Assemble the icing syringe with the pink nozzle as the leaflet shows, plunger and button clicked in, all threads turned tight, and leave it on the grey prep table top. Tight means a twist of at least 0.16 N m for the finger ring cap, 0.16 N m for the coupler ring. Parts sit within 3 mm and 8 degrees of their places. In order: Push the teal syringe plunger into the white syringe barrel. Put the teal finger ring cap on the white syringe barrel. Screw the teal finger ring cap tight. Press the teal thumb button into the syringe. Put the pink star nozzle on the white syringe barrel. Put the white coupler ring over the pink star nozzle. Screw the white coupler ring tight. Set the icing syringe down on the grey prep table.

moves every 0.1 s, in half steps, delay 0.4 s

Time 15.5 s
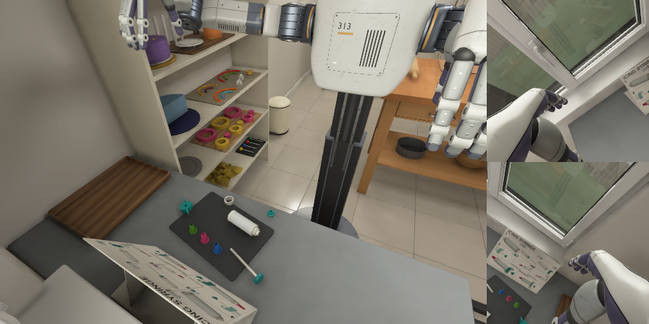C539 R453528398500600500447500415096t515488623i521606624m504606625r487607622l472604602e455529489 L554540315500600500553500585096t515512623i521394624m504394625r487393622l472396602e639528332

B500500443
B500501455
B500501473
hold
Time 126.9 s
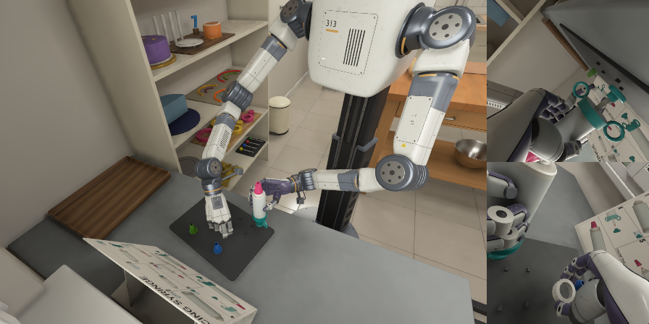C539 R473678379494600498536501407032t515522624i524569626m506569625r490540561l479540555e487601473 L504664388445496417583495445036t515480624i521429625m504429625r488428621l472432609e598614368

R548402508491436508500r499501499l500501499
R549404515500432500500
R553406519509430495500
R554414523519426491500r500501499l500501499
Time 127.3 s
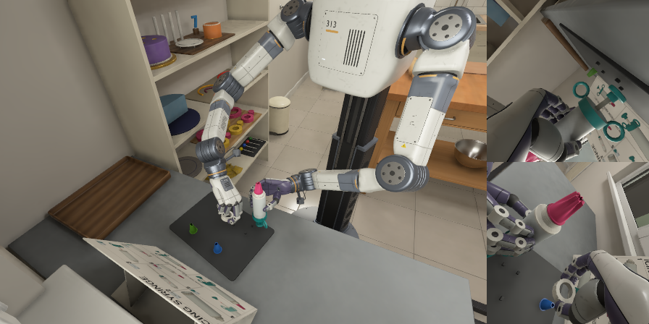C539 R478657376476595481572504430032t515522624i524569626m506569625r490541558l479540553e480594479 L504664388445496417583495445036t515480624i521429625m504429625r488428621l472432609e598615368

R556424528530424491500e489446423 Lt500468490i500517495r500503500l499501500
R554442529536422494500e499446408
R547462527540422499500
R539492524535424503500
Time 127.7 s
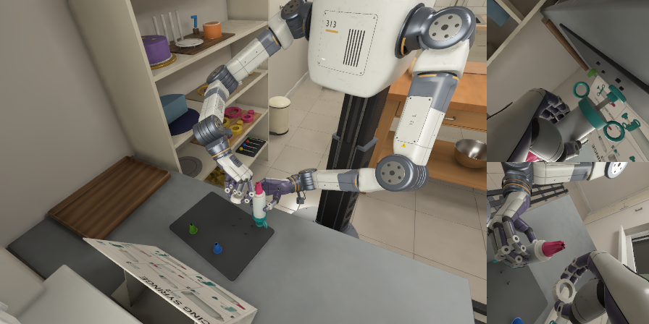C539 R489638378485594470595505469032t515522624i524569626m506569625r490542557l478541552e475587478 L504664388445496417583495445036t515480624i521429625m504429625r488428621l472432609e598615368

R529526517528428504500
R518540511518446505500e529488437
R510526505510472502500e516488464
hold
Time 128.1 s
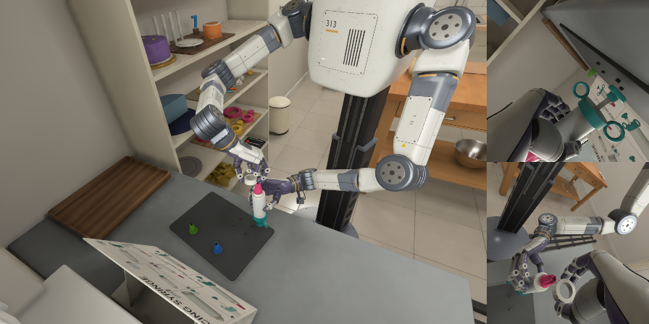C539 R499627385500599487598503521032t515522624i524569626m506569625r490542556l478542551e474578463 L504664388445496417583495445036t515480624i521429625m504429625r487428621l471431609e598614368

hold
R499500501500500500500
R500502500
R501514499
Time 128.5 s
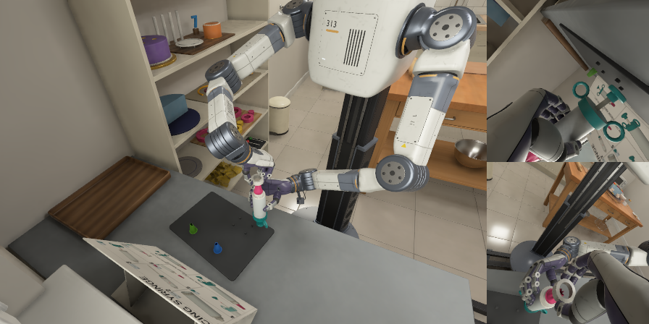C539 R503632388499600500583501555032t515522624i524569626m506569625r490542556l478542551e479575450 L504664388445496417583496445036t515480624i521429625m504429625r487428621l471431609e598614368

R503526497500500503500
R503532500
R503530500500500506500
R504528502497500508500
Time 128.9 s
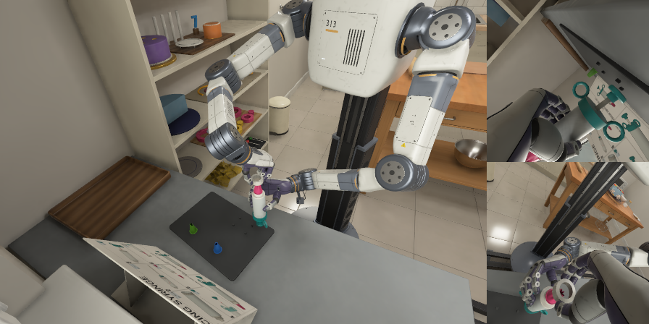C539 R503632388499600501583500556032t515522624i524569626m506569625r490542556l478542551e480575450 L504664388445496417583495445036t515480624i521429625m504429625r487428621l471431609e598614368

R507522502492500512500
R507516505491500514500
R507514505491500511500
R503512503495500507500i498490497m501492498r500501500
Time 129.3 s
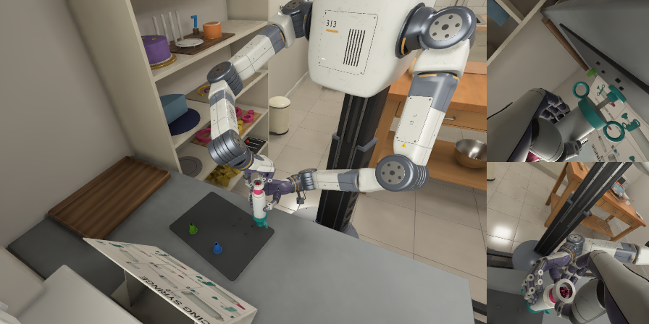C539 R503638388496600500583503556032t515522624i524569626m506569625r490542556l478542551e481577449 L504664388445496417583495445036t515480624i521429625m504429625r487428621l471431609e598614368

R500508500497500503500 Lm501508498r500505499l500501500
R499506499
R499506499
R497504497503500497500
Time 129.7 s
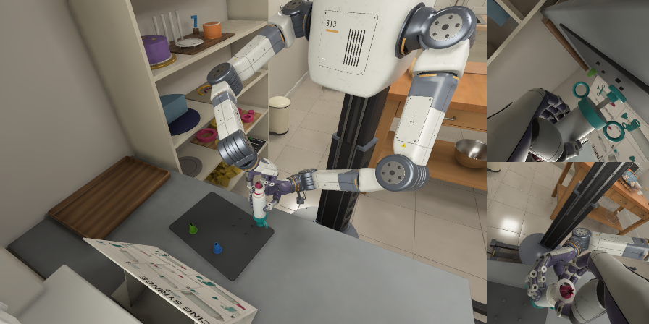C539 R505641388488599495582512555032t515522624i524569626m506569625r490542556l478542551e480579452 L504664388445496417583495445036t515480624i521429625m504429625r487428621l471431609e598614368

R496504496505500493500
R496502496508500488500
R494504497511500485500
R496506498511500485500
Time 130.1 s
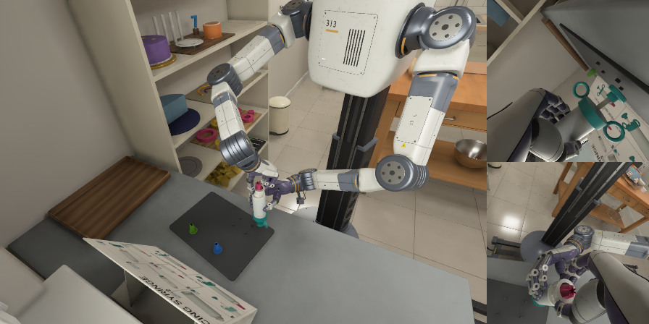C539 R504643388488599494582513555032t515522624i524569625m507569625r490543556l478542551e481579452 L504664388445496417583495445036t515480624i521429625m504429626r487428621l472431609e598614368

R499506499508500488500
R500504500505500493500
hold
hold
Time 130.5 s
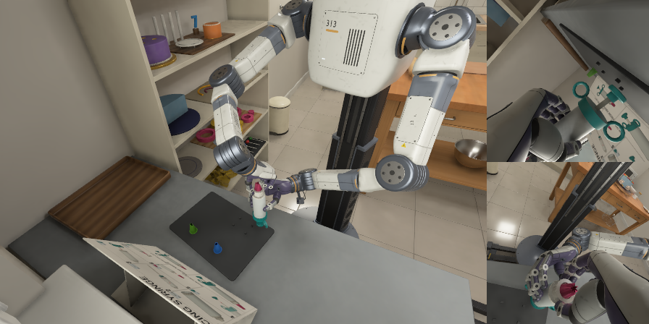C539 R503643388496600500583503556032t515522624i524569625m507569625r490543556l478542551e483580448 L504664388445496417583495445036t515480624i521429625m504429626r487428621l472431609e598614368

R500502500500544500500
R500504500501588501500e466520572
R497502503503614500500
R497502503503618500500
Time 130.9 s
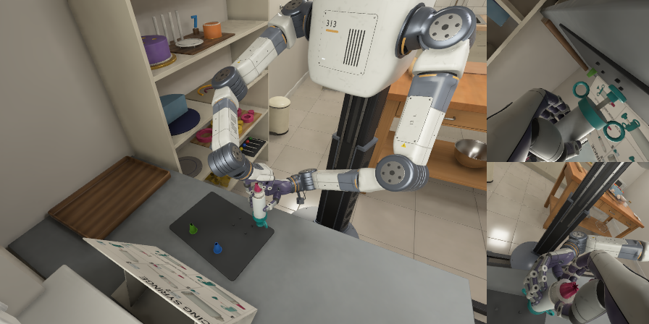C539 R504644388501600503583498556032t515522624i524569625m507569625r490543556l478542551e484580447 L504665388445497417583495445036t515480624i521429625m504429626r487428621l472431609e598614368

R497502503500620500500
R499502501500620500500e476520615
R499502501500616500500
R501502501500614500500e502528593
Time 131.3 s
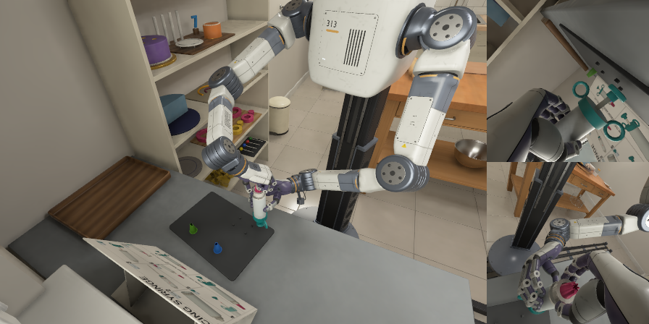C539 R504644388502600504600498502032t514522624i524569625m507569625r490543556l478542551e478585463 L504665388445497417583495445036t515480624i521429625m504429626r487428621l472432609e598614368

R503502503500610500500e538566582
R501502501500610500500t504518496e564586566 L500498500
R499502501500610500500
R500502500501612501500
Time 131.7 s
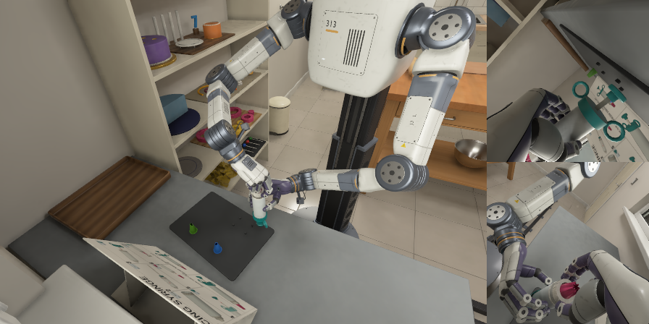C539 R503644388504600502571499430032t514522624i524569625m507569625r490543556l478542551e475589484 L504665388445497417583495445036t515480624i521429625m504429626r487428622l472431609e598615368

R500504500501614501500
R500504500501618501500
R500502500501618501500 Ll501501500
R501502501501620501500
